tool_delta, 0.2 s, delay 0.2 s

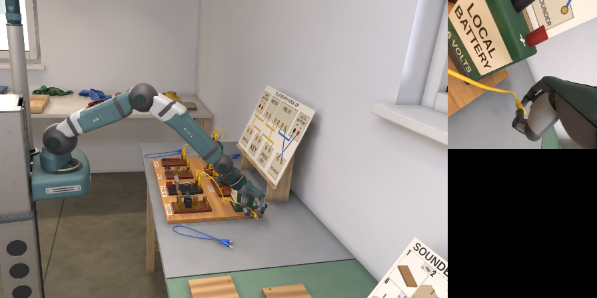R 169 709 1292, 17 93 -34, 92 -3 38, 2, tips 18 34 107, 18 57 108, 7 45 63. Base. Camera 755, 2 33 94, 100 -7 0

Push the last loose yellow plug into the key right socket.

R502499490500500499498t502520487i503483489m500499500 B500500500
